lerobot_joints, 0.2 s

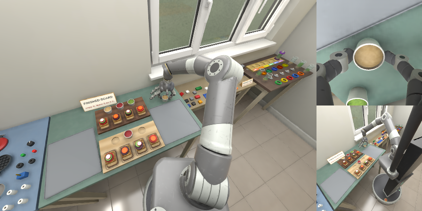R joints 16 53 40 85 -53 64 -72, 678 126 37, 0 5 -100, 2 100 5, 50, tips 0 -38 176, 30 116 164, 0 35 178, -30 116 164. Torso joints 766. Base. Camera 15 159 778, 61 2 -79, 4 -100 0
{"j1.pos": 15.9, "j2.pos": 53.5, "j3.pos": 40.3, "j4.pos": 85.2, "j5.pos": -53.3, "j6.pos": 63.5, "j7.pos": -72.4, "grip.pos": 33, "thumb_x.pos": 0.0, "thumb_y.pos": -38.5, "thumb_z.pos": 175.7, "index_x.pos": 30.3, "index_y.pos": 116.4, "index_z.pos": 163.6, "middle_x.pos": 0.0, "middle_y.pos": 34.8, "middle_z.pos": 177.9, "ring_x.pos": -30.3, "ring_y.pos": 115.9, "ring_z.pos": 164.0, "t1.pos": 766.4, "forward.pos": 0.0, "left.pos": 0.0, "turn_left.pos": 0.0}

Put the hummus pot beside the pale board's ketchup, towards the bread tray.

{"j1.pos": 15.9, "j2.pos": 53.5, "j3.pos": 40.3, "j4.pos": 85.1, "j5.pos": -53.3, "j6.pos": 63.5, "j7.pos": -72.4, "grip.pos": 23, "thumb_x.pos": 0.0, "thumb_y.pos": -33.7, "thumb_z.pos": 174.8, "index_x.pos": 30.3, "index_y.pos": 108.4, "index_z.pos": 169.2, "middle_x.pos": 0.0, "middle_y.pos": 29.1, "middle_z.pos": 176.7, "ring_x.pos": -30.3, "ring_y.pos": 107.7, "ring_z.pos": 169.1, "t1.pos": 766.4, "forward.pos": 0.0, "left.pos": 0.0, "turn_left.pos": 0.0}
